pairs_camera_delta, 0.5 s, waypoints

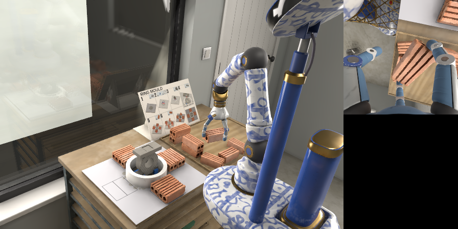R 233 99 1528, 1 95 33, -41 -29 87, 116, tips 0 -54 147, 65 31 149, -65 33 149. Base. Camera 984, 7 -88 -46

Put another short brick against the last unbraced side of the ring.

position x=-173 y=+8 z=-95 rotation rx=-1.7 ry=+21.4 rz=+11.9 grip=-15 thumb thumb_x=+0 thumb_y=+0 thumb_z=+0 index index_x=-19 index_y=-3 index_z=+3 middle middle_x=+21 middle_y=-3 middle_z=+3
